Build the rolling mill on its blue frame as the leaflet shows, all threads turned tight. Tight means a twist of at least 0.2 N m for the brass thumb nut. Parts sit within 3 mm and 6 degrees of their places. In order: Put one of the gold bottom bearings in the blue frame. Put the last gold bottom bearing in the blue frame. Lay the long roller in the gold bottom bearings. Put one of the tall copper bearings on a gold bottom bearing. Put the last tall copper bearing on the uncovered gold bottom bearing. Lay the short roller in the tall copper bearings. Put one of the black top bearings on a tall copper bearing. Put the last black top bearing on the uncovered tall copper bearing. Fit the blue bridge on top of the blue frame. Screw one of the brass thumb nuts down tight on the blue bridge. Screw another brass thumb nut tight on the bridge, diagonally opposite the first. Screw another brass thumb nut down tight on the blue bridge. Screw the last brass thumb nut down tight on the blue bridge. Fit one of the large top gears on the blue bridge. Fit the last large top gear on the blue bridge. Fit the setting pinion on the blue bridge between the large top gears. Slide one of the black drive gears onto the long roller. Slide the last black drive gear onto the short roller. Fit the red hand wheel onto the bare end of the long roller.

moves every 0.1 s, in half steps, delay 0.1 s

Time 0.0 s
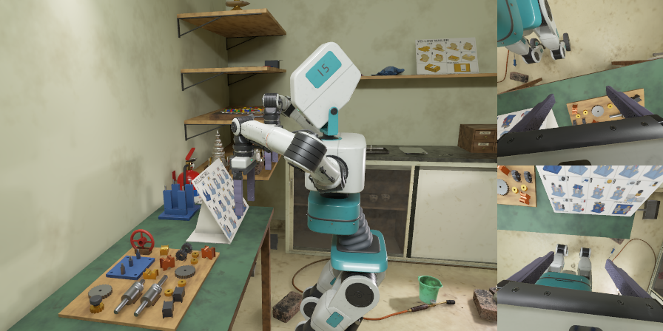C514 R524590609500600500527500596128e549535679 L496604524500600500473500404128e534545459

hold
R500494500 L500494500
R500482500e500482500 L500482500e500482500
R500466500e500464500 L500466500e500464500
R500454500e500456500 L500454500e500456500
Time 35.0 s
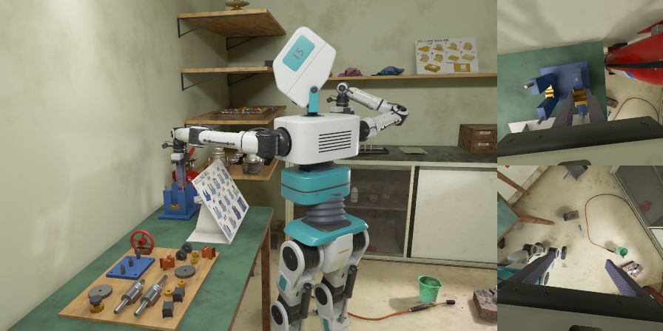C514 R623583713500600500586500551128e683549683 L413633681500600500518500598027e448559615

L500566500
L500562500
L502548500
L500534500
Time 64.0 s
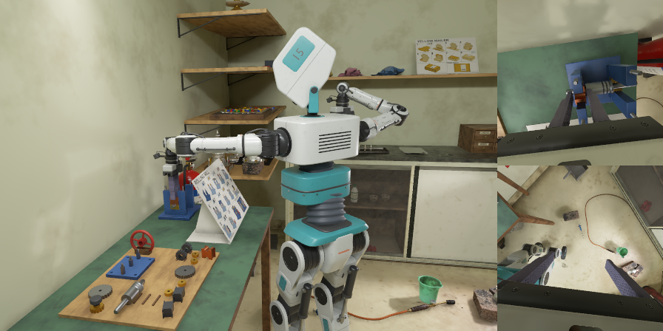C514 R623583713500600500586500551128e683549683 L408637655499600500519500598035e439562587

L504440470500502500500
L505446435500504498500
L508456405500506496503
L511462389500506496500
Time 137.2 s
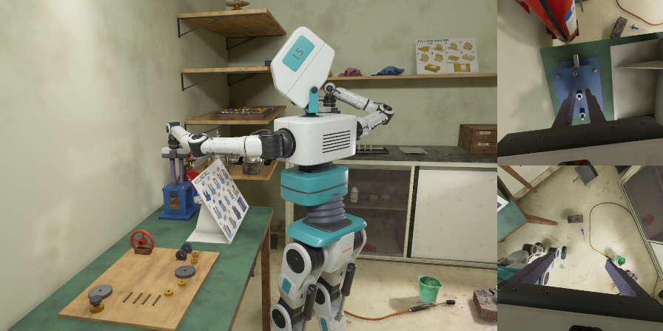C514 R607583718500600500579500562128e671549697 L411621668500600501599500484026e450565604

L494454458500472504500
L498478426500458500503
L499498400500448498500
L500502386502440498500
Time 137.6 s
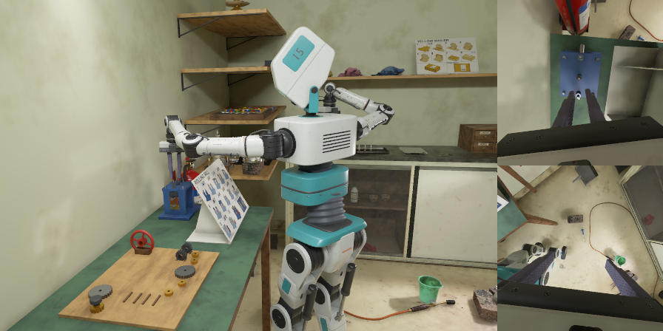C514 R607583718500600500579500562128e671549697 L410615656498600501600502508026e446565594

L500502380500438498500
L502502380500438498505
L502502382500438498500
L500502380500438496500
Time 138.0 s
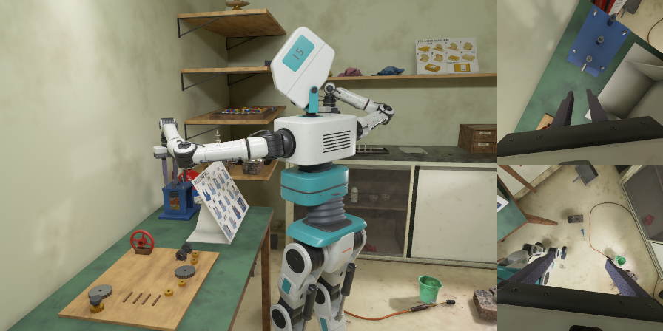C514 R607583718500600500579500562128e671549697 L410615627497600501582502557031e443568561

L502502380500436496500
L502502382500436498500
L508506382500436498500
L514510385502436500503
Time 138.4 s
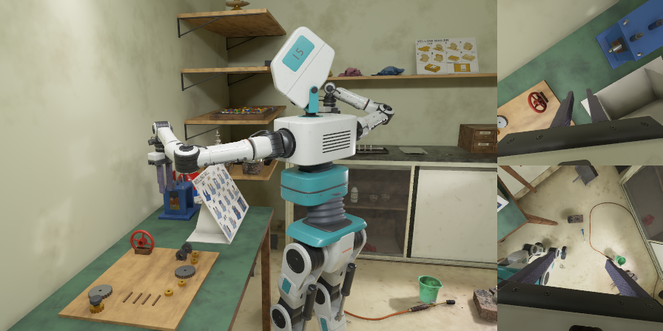C514 R607583718500600500579500562128e671549697 L411616600498600501545500589031e450565537

L522516385500434500500
L532522388500432498505
L542528394500432498500
L551532399500434498500e580454428
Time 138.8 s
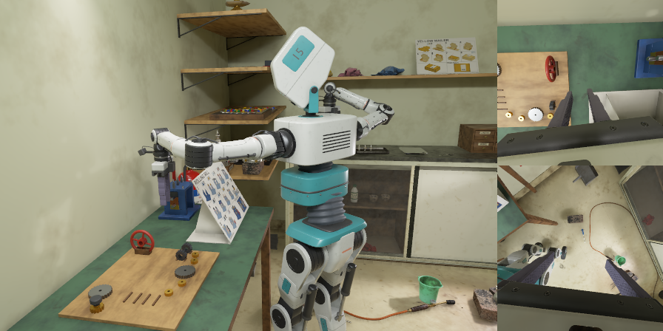C514 R607583718500600500579500562128e671549697 L418621576498600501495499600036e465554515

L559538403498434498500e581462438
L565542409500436496500e583462448
L569544416500438498500e584464456
L572546420500438498503e584466464
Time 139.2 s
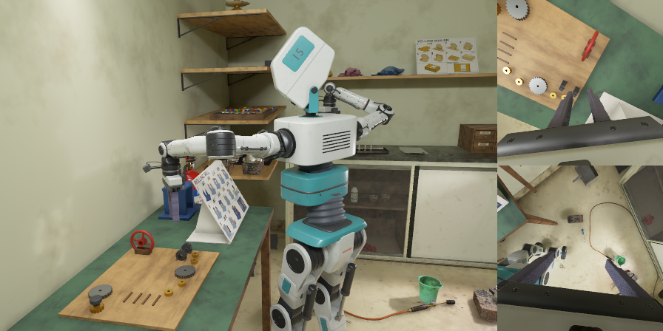C514 R607583718500600500579500562128e671549697 L430629557499600500453499588036e479547505

L570546424500440498500e580470472
L566544427500444498500e571480480
L553546443500456498500
L534554464500472498500
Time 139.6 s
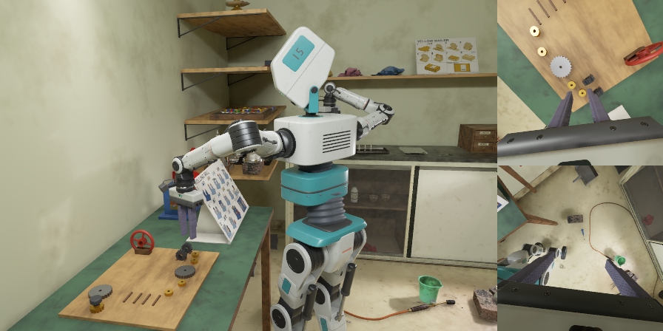C514 R607583718500600500579500562128e671549697 L446640540500600501418499557039e500541498

L517554481498486498500
L506546492
L502532498
L500518500500500500500
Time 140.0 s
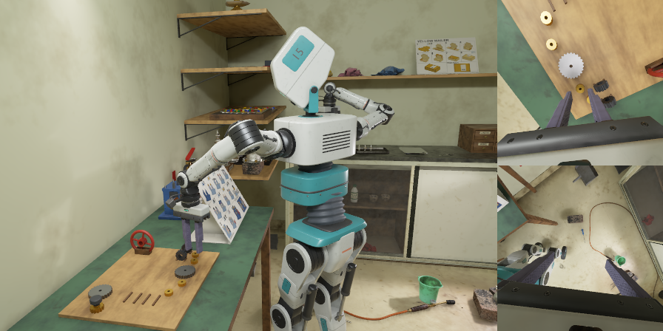C514 R607583718500600500579500562128e671549697 L449650538501600500414500552039e498541499

L498508500
hold
hold
hold
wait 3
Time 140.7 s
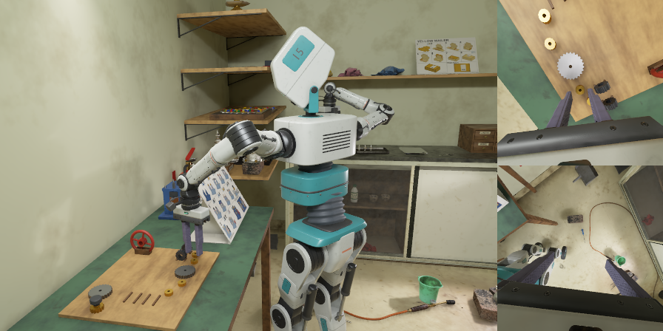C514 R607583718500600500579500562128e671549697 L449652538500600501414500552039e497542499

hold
hold
L500502502
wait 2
L498504500
L498518500e492512500
